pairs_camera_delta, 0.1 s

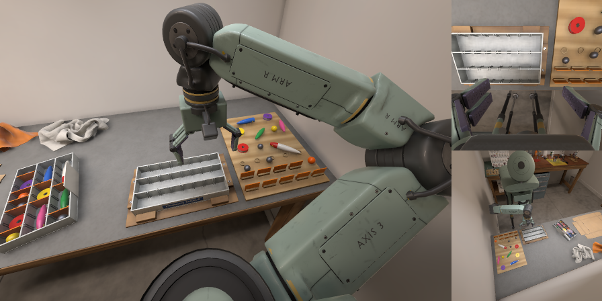R -44 7 420, 0 70 72, 97 -17 16, 120. Base. Head -14 46. Camera 1262, 0 -70 -72

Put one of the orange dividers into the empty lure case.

position x=+0 y=+0 z=+0 | base forward=+0 left=+0 turn_left=+0.0 | head pan=-0.4 tilt=+0.2
